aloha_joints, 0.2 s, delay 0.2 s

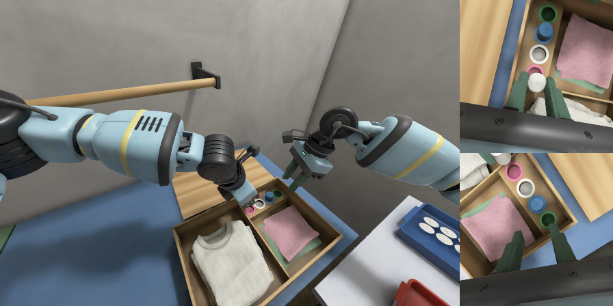R joints 109 44 -71 98 -84 89 -43, 531 -182 125, -3 32 -95, 99 10 1, 38. L joints 135 16 -108 106 87 -51 33, 487 -52 105, 22 -37 -90, -86 -50 0, 25. Torso joints 368. Base. Head 0 38. Camera 215 0 482, 79 0 -61, 0 -100 0
[2.355, 0.286, -1.880, 1.847, 1.512, -0.894, 0.569, 0.23, 1.904, 0.775, -1.237, 1.708, -1.459, 1.549, -0.754, 0.34, 0.368, 0.000, 0.000, 0.000, 0.001, 0.661]

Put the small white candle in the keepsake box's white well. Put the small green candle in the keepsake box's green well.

[2.316, 0.218, -1.876, 1.753, 1.506, -0.890, 0.548, 0.19, 1.889, 0.861, -1.220, 1.801, -1.509, 1.486, -0.470, 0.37, 0.368, 0.000, 0.000, 0.000, 0.001, 0.663]
